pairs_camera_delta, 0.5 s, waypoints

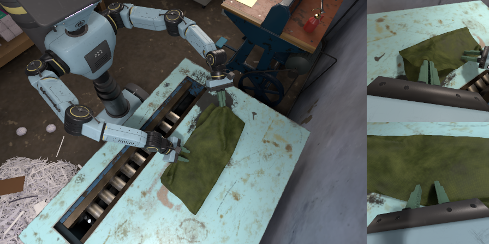R 15 166 951, 68 40 61, -16 90 -41, 34. L 183 -87 916, 20 92 34, -95 26 -16, 2. Camera 1803, 5 -40 -91

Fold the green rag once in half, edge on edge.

R: position x=+0 y=+1 z=+3 rotation rx=+0.0 ry=-0.1 rz=+0.1 | L: position x=-11 y=-9 z=-2 rotation rx=+1.7 ry=-0.5 rz=+0.3 grip=+1
